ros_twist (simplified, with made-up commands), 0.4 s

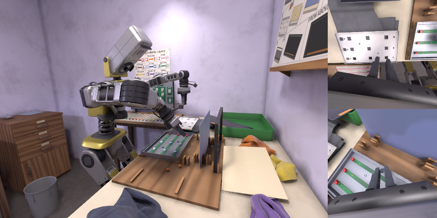R 408 1 99, 49 35 -79, 58 -82 0, 13. L 358 360 202, -1 0 -100, -36 -93 0, 18. Base. Camera 550 -805 401, -28 94 -20, 96 28 -4

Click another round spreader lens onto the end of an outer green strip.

right_twist: {linear: {x: -0.018, y: 0.214, z: -0.045}, angular: {x: 0.00, y: 0.00, z: 0.58}}
right_gripper: {position: 0.000}
left_twist: {linear: {x: 0.000, y: 0.000, z: 0.000}, angular: {x: 0.00, y: 0.00, z: 0.00}}
left_gripper: {position: 0.018}
cmd_vel: {linear: {x: 0.000, y: 0.000}, angular: {z: 0.000}}
